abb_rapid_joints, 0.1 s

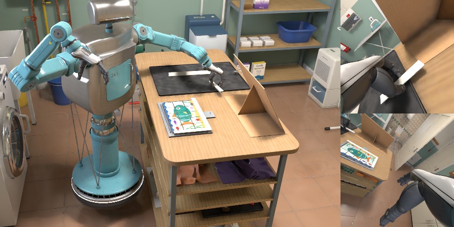R joints -2 92 65 113 110 -100 9, 360 -400 363, 0 0 -100, 92 38 0, 96, tips 15 -12 123, 21 106 124, 4 106 125. L joints 40 64 -32 112 32 -89 82, 514 436 37, 5 -4 -100, -65 -76 -1, 20, tips 15 -30 124, 23 -65 125, 6 -65 125. Torso joints 240. Base. Camera 1395 -1398 1050, -47 72 -52, 83 56 2
T_ROB_R: MoveAbsJ [-2.1,91.6,65.0,112.6,110.1,-99.7,9.3], vmax, fine, tool0;
T_ROB_R: g_MoveTo 96.0;
T_ROB_R: Set_thumb [15.1,-12.1,123.1];
T_ROB_R: Set_index [21.2,105.7,124.2];
T_ROB_R: Set_middle [4.1,106.4,125.3];
T_ROB_L: MoveAbsJ [39.9,63.8,-31.9,111.6,32.2,-89.4,81.9], vmax, fine, tool0;
T_ROB_L: g_MoveTo 19.9;
T_ROB_L: Set_thumb [15.3,-29.9,123.7];
T_ROB_L: Set_index [23.2,-64.9,125.0];
T_ROB_L: Set_middle [6.3,-64.6,125.1];
Set_torso [239.7];
Set_base [0.0,0.0,0.0];

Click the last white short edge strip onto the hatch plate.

T_ROB_R: Set_thumb [15.0,-12.0,123.1];
T_ROB_R: Set_index [21.2,105.6,124.3];
T_ROB_R: Set_middle [4.0,106.3,125.3];
T_ROB_L: MoveAbsJ [43.9,62.3,-32.8,111.0,32.8,-94.7,78.9], vmax, fine, tool0;
T_ROB_L: g_MoveTo 4.9;
T_ROB_L: Set_thumb [15.8,-37.5,121.7];
T_ROB_L: Set_index [22.7,-60.6,123.9];
T_ROB_L: Set_middle [6.0,-60.4,123.8];
